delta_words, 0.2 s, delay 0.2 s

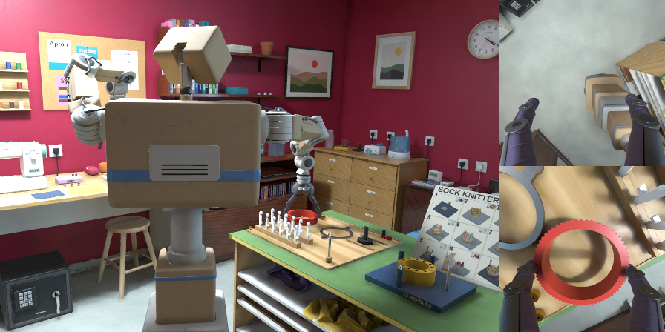R 244 540 1723, 1 100 1, -100 1 3, 126, tips 0 -74 146, 0 71 147. L -520 245 1642, 0 100 0, 99 0 12, 126, tips 0 75 146, 0 -74 147. Base. Camera 1380, 0 19 98, 100 -2 0

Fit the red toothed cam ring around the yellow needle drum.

R right 49 up 19 near 102 cw 9 close 12t500526506i500462504 L right 1 up 1 near 1 tipaway 0
